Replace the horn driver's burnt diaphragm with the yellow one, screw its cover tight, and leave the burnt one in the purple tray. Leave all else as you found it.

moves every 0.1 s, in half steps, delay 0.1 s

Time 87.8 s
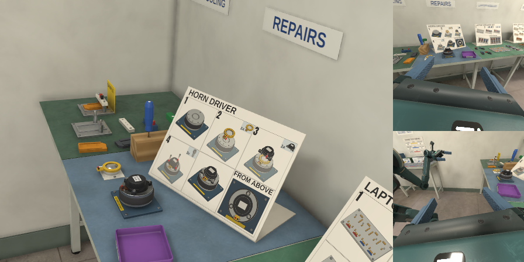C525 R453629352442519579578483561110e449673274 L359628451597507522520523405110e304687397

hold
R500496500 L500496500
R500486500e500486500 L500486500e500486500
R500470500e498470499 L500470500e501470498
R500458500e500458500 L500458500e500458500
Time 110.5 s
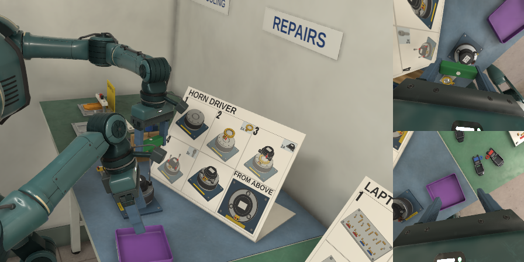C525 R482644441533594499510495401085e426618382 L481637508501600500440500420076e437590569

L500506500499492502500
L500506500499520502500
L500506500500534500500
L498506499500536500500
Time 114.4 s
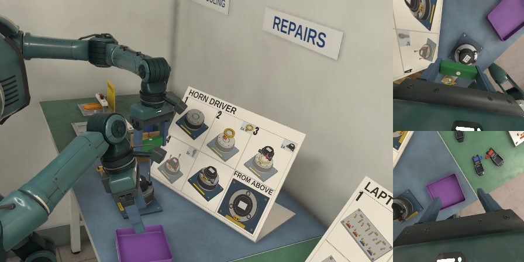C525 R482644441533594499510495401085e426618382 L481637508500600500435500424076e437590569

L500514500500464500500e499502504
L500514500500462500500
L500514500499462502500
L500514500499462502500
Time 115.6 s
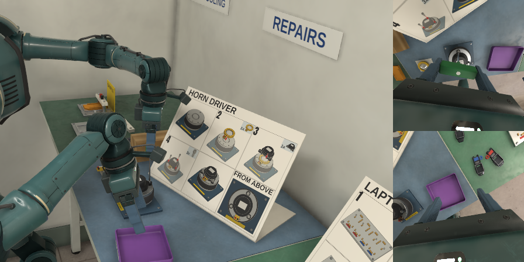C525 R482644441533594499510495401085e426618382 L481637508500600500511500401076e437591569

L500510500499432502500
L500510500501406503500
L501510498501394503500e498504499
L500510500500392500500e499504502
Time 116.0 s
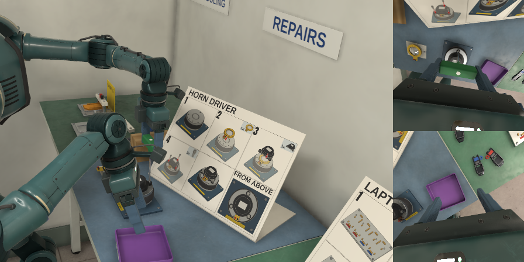C525 R482644441533594499510495401085e426618382 L481637508500600500554500416076e437591568

L500510500500390500500e499504502
L500510500499390502500
L501510498499392502500
L501510498499390502500
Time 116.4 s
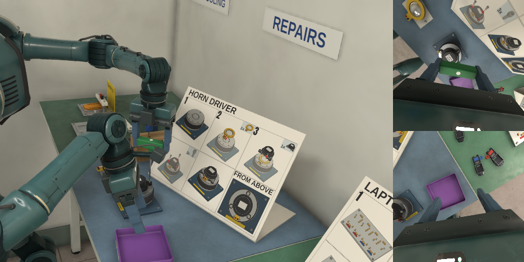C525 R482644441533594499510495401085e426618382 L481637508501600500599499490076e437592568

L500510500499390502500
L500510500499392502500e500506500
L500510500497392501500
L500510500497390501500
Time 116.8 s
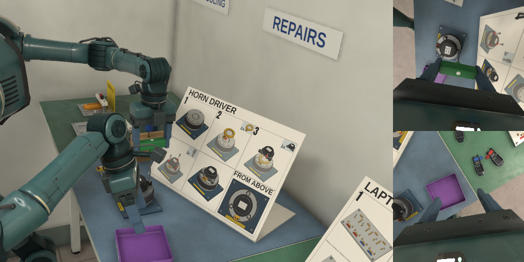C525 R482644441533594499510495401085e426618382 L481637508500600501577499564076e437593568

L500510500499390502500
L500510500499390502500
L500510500500390500500e500506500
L500510500500390500500
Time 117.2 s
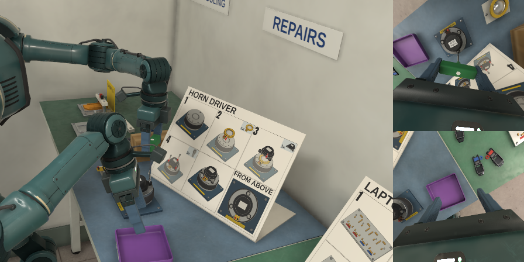C525 R482644441533594499510495401085e426618382 L481637508500600500507500600076e437594568

L502510501498392499500
L502510501497392501500
L502510501500390500500
L500510500500390500500e497512501
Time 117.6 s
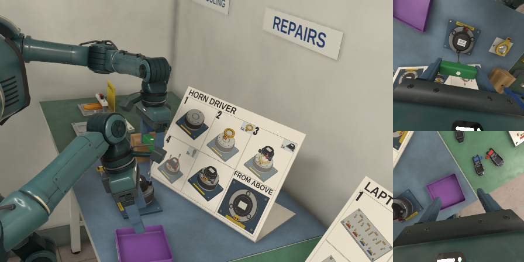C525 R482644441533594499510495401085e426618382 L481637508500600500433500575076e437596567

L500510500500390500500e497512501
L500510500500390500500e498514499
L500510500500390500500e497514501
L500510500500398500500e498514499
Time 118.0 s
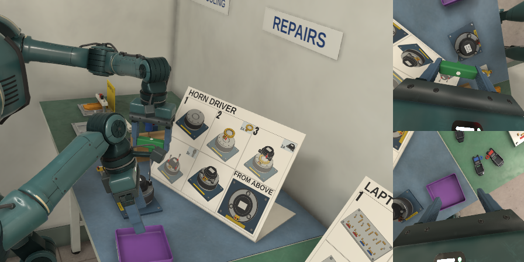C525 R482644441533594499510495401085e426618382 L481637508500600500400500504076e437598567

L502504501500436500500e498508499
L502498501499474502500
L502496501
L500494500500506500500
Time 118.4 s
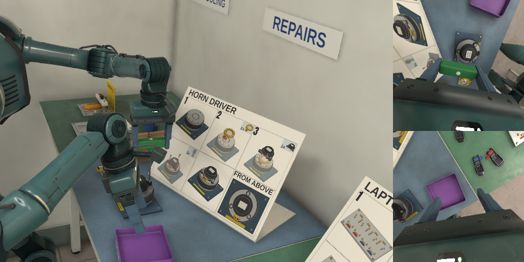C525 R483644441533594499510495401085e426618382 L481637508499600500406499465076e437599567

L500494500501544498500
L500496500501586498500
L500498500500606500500e501486504
L500500500500608500500
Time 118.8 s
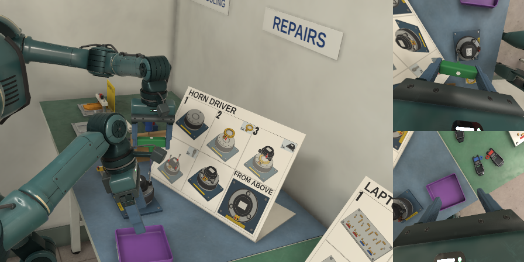C525 R482644441533594499510495401085e426618382 L481636508500600500400500507076e437597567

L502500501500608500500
L502500501500608500500
L500500500500608500500
L500500500500608500500e502488501
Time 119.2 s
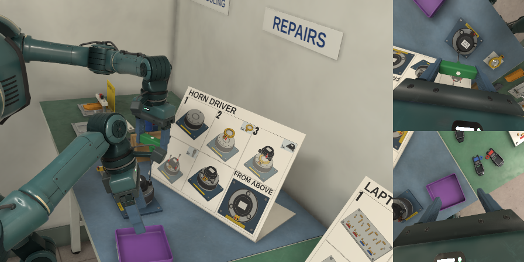C525 R482644441533594499510495401085e426618382 L481636508500600500435500576076e437595567

L501500498500608500500
L503498499500608500500
L500500500500608500500
L500500500500608500500
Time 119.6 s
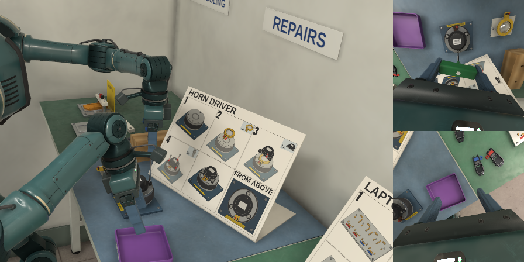C525 R482644441533594499510495401085e426618382 L481636508500600500510500600076e437594568

L500500500500608500500e499490504
L501500498500610500500
L500500500500610500500
L498500499500608500500
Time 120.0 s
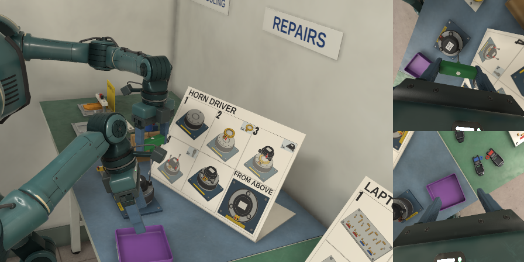C525 R482644441533594499510495401085e425618382 L481636508500600500579500561076e437592568

L498498499498608499500
L500498500498608499500e501490503
L500500500500608500500
L500500500501608498500
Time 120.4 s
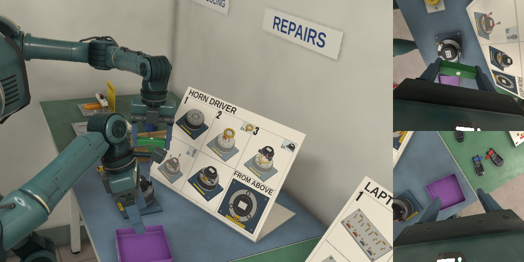C525 R482644441533594499510495401085e426618382 L481636508500600500599500486076e437591568

L498500499500610500500
L500500500500610500500
L500500500500608500500e499492502
L500500500500608500500
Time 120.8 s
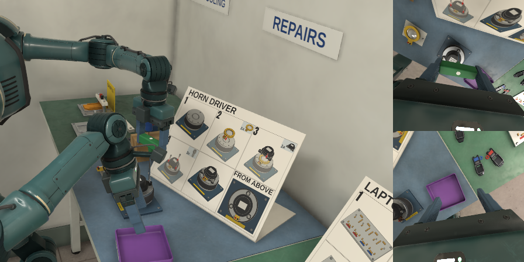C525 R482644441533594499510495401085e426618382 L481636507500600500558500419076e438591568

L499498502500610500500
L500500500498602499500
L500502500498564499500
hold
